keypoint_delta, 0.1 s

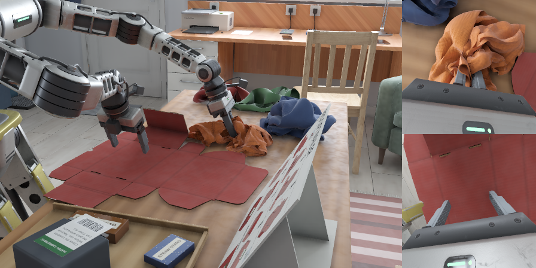R -193 481 1179, 16 93 34, 90 0 -43, 90. L 106 511 1366, 39 91 -11, -28 0 -96, 13. Base. Camera 534, 0 35 93, 100 -1 0

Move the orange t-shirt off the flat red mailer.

R500500500 L499493512500501506497501493
